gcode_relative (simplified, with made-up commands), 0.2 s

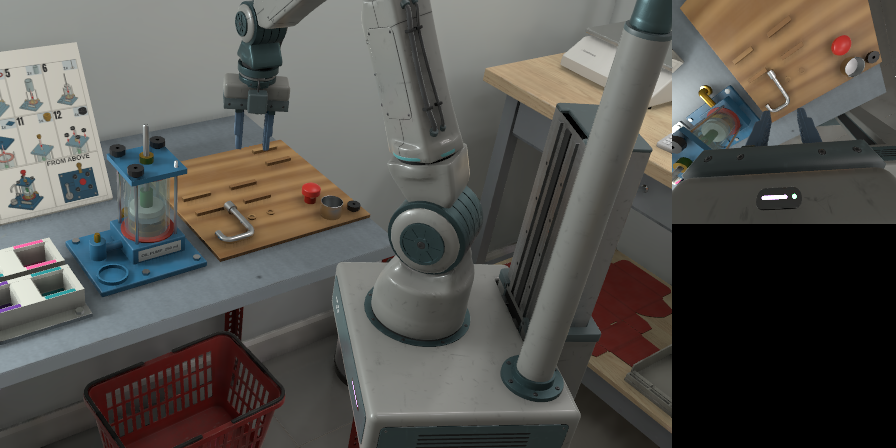R 304 -358 1035, 1 0 -100, -100 -1 -1, 37. Base. Camera 406 967 1750, -17 -82 -55, -99 13 12

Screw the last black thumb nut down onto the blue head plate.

G91 G1 X-36.2 Y-8.5 Z-18.8 A-0.3 B0.3 C11.6 S37.3
